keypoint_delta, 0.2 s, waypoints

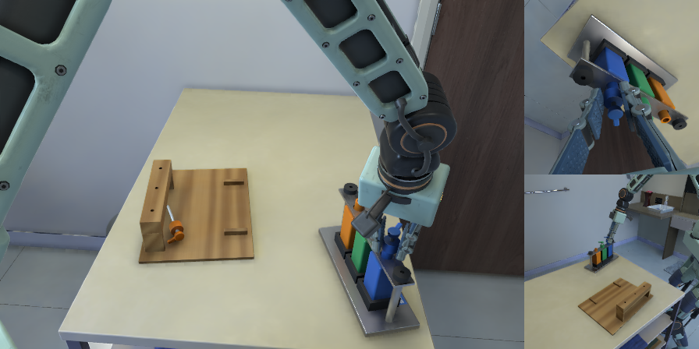R 204 474 500, 15 94 31, -89 -1 46, 25. Base. Camera 623, 1 57 82, 100 -2 0

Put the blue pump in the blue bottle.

R499504501490500504508500495 B500500500
